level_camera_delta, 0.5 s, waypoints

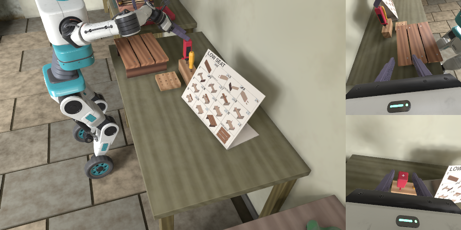R 69 742 1384, 75 63 20, 26 0 -96, 64. L -192 759 1721, 26 71 -66, -93 0 -37, 64. Base. Camera 998, 0 70 71, 100 0 0

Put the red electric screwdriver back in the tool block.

done
